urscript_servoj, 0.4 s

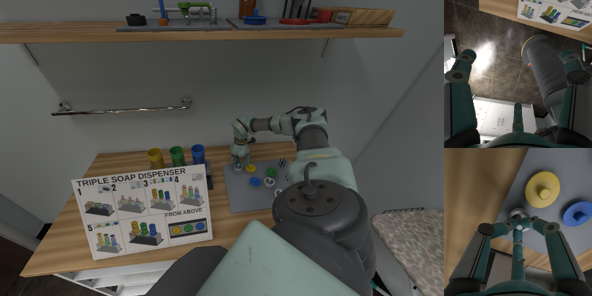R joints 59 74 -85 76 -113 75 24, 406 -582 47, 0 0 -100, -73 68 0, 6, tips 0 -9 146, 12 6 146, -9 5 146. L joints 123 33 -90 101 -105 127 -64, 430 141 483, 0 0 -100, 0 -100 0, 142, tips 0 82 147, 71 -41 147, -71 -41 147. Torso joints 469. Base. Head -50 41. Camera 80 -67 693, 48 -57 -66, -76 -65 0
servoj([1.0249, 1.2927, -1.4797, 1.3253, -1.9751, 1.3063, 0.4150]) # right
rq_move(245) # right
set_thumb([0.000, -0.009, 0.146]) # right
set_index([0.012, 0.006, 0.146]) # right
set_middle([-0.009, 0.005, 0.146]) # right
servoj([2.1386, 0.5720, -1.5682, 1.7549, -1.8288, 2.2221, -1.1206]) # left
rq_move(0) # left
set_thumb([0.000, 0.082, 0.147]) # left
set_index([0.071, -0.041, 0.147]) # left
set_middle([-0.071, -0.041, 0.147]) # left
set_torso([0.469])
set_base([0.000, 0.000, 0.0000])
set_head([-0.8666, 0.7211])

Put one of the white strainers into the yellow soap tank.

servoj([1.0699, 1.3246, -1.4747, 1.3737, -2.0011, 1.3696, 0.4100]) # right
rq_move(255) # right
set_thumb([0.000, 0.005, 0.138]) # right
set_index([-0.007, -0.004, 0.134]) # right
set_middle([0.009, -0.005, 0.133]) # right
servoj([2.1388, 0.5728, -1.5678, 1.7559, -1.8286, 2.2222, -1.1201]) # left
set_base([0.000, 0.000, 0.0001])
set_head([-0.8649, 0.7210])
